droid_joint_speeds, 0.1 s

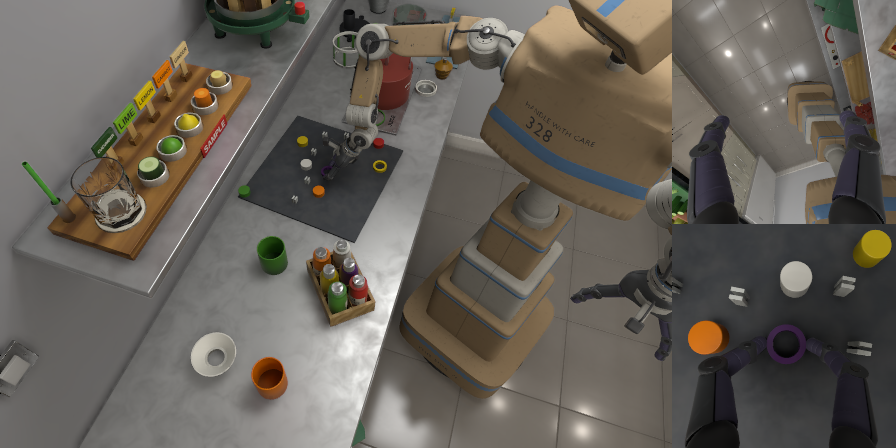R joints 61 71 -123 93 -24 -41 -102, 266 -602 24, 22 -45 -87, -89 -45 0, 45, tips 0 -28 146, 0 34 146. L joints 139 7 -146 61 -81 63 -146, 454 279 488, 0 0 -100, 0 -100 0, 126, tips 0 75 146, 0 -74 147. Torso joints 648. Base. Camera 1007 155 1260, -40 -39 -83, -69 73 -1

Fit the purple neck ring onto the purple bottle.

[0.00, 0.00, 0.00, 0.00, 0.01, 0.00, 0.00, 0.68, 0.000, 0.028, 0.002, 0.000, 0.000, 0.000, 0.00, 0.00, 0.01, 0.01, 0.00, -0.01, 0.00, 0.00, 0.000, 0.000, 0.000, 0.000, 0.000, 0.000, 0.000, 0.000, 0.000, 0.00]
